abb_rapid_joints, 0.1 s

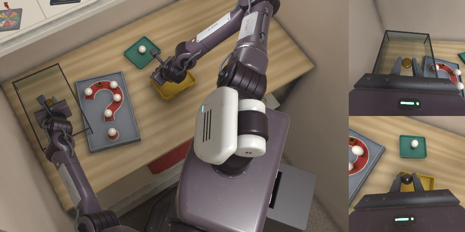R joints 17 85 -67 115 -18 -51 -68, 370 -445 112, 42 -37 -83, -39 -90 21, 29. L joints 46 -2 -58 49 -17 -20 -139, 674 -152 175, 60 -55 -58, -67 -74 0, 27. Torso joints 902. Base. Camera 114 255 1406, 9 -38 -92, -94 -34 4
T_ROB_R: MoveAbsJ [17.0,85.1,-67.2,114.6,-17.8,-50.5,-68.2], vmax, fine, tool0;
T_ROB_R: g_MoveTo 29.3;
T_ROB_L: MoveAbsJ [45.8,-1.5,-58.4,49.3,-16.7,-20.4,-139.5], vmax, fine, tool0;
T_ROB_L: g_MoveTo 27.0;
Set_torso [902.5];
Set_base [0.0,0.0,0.0];

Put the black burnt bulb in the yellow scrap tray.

T_ROB_R: MoveAbsJ [9.8,86.4,-73.8,114.7,9.1,-52.9,-70.1], vmax, fine, tool0;
T_ROB_R: g_MoveTo 25.3;
T_ROB_L: MoveAbsJ [45.7,-1.4,-58.4,49.6,-16.6,-20.5,-139.4], vmax, fine, tool0;
T_ROB_L: g_MoveTo 0.0;
Set_base [0.1,0.0,0.0];
